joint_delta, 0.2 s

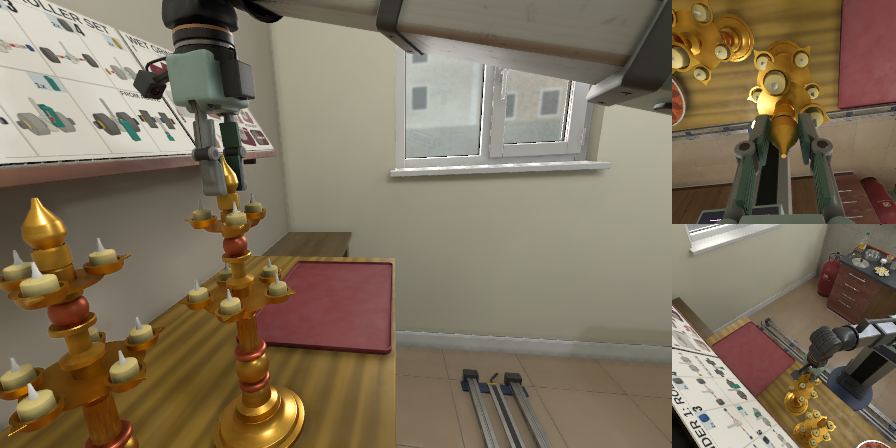R joints 19 109 122 122 0 -110 167, 676 -220 370, 0 0 -100, -11 -99 0, 28. Torso joints 694. Camera 474 121 403, 19 -95 -25, -98 -18 -6

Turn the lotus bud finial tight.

R500500500500500500442496
